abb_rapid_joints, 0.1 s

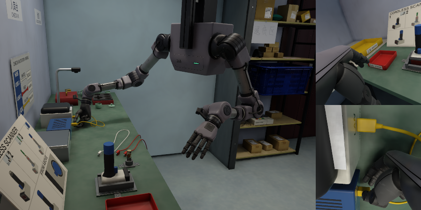R joints 3 44 78 71 -62 133, 500 -505 41, 79 52 -32, -31 -11 -94, 17, tips 11 31 124, 22 62 126, 5 64 126, -12 43 56, -28 40 51. L joints -31 11 133 -9 -45 46, 379 308 140, 43 -20 -88, -84 -46 -30, 96, tips 15 12 123, 26 -105 124, 5 -106 125, -16 -106 122, -40 -102 103. Torso joints 509. Base. Camera 1060 884 569, -64 -72 -27, -76 65 3
T_ROB_R: MoveAbsJ [2.7,44.0,78.2,71.5,-61.7,133.1], vmax, fine, tool0;
T_ROB_R: g_MoveTo 16.7;
T_ROB_R: Set_thumb [10.7,31.1,123.7];
T_ROB_R: Set_index [21.8,62.1,125.7];
T_ROB_R: Set_middle [5.0,63.5,126.0];
T_ROB_R: Set_ring [-11.8,43.1,55.8];
T_ROB_R: Set_little [-27.7,40.1,50.6];
T_ROB_L: MoveAbsJ [-31.0,10.8,132.6,-9.1,-45.1,46.4], vmax, fine, tool0;
T_ROB_L: g_MoveTo 96.0;
T_ROB_L: Set_thumb [15.0,12.0,123.1];
T_ROB_L: Set_index [25.9,-105.4,124.4];
T_ROB_L: Set_middle [5.0,-106.2,125.3];
T_ROB_L: Set_ring [-16.1,-106.4,121.7];
T_ROB_L: Set_little [-39.7,-102.0,103.2];
Set_torso [508.9];
Set_base [0.0,0.0,0.0];

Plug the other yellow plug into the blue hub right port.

T_ROB_R: MoveAbsJ [-2.7,48.0,82.9,75.3,-58.9,134.9], vmax, fine, tool0;
T_ROB_R: g_MoveTo 22.2;
T_ROB_R: Set_thumb [14.6,27.7,123.6];
T_ROB_R: Set_index [22.0,65.0,125.4];
T_ROB_R: Set_middle [5.0,64.5,125.4];
T_ROB_R: Set_ring [-11.8,41.9,61.2];
T_ROB_R: Set_little [-26.7,38.0,56.9];
